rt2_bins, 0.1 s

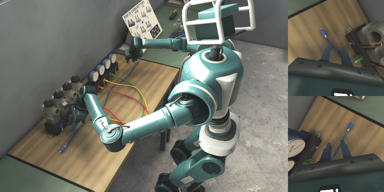R 589 -349 82, 38 -35 -85, -72 -69 -4, 30. L 592 300 82, 36 35 -86, 72 -69 2, 30. Base. Camera -90 992 1023, 31 -71 -64, -91 -40 1

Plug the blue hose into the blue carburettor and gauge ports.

0 127 114 124 127 128 113 185 128 139 124 129 128 142 185 128 128 128
